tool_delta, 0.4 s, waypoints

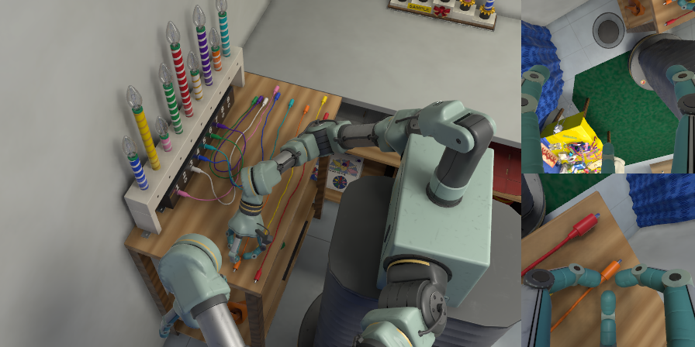R -94 1281 626, -23 84 -50, -96 -27 -1, 20, tips 0 -18 132, 15 9 133, -15 9 132. L -122 940 332, 0 100 0, 27 0 96, 142, tips 0 82 147, 71 -41 147, -71 -41 147. Base. Camera 1303, -2 82 58, 100 3 0

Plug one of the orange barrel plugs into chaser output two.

R495498520501501499488t500507500i494496500m506497500 L500500500500500500500 B500500500
